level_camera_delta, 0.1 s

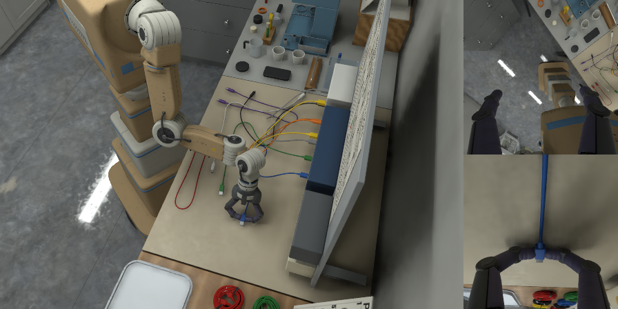R 4 1179 555, -10 93 -35, 96 0 -27, 10, tips 0 -15 128, 0 12 128. L -208 621 1438, 0 100 0, 57 0 -82, 126, tips 0 75 146, 0 -74 147. Base. Camera 1177, -2 82 57, 100 3 0

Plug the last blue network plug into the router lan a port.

R499496500500499500490t500516491i500477484 L500500500500500500500 B500500500
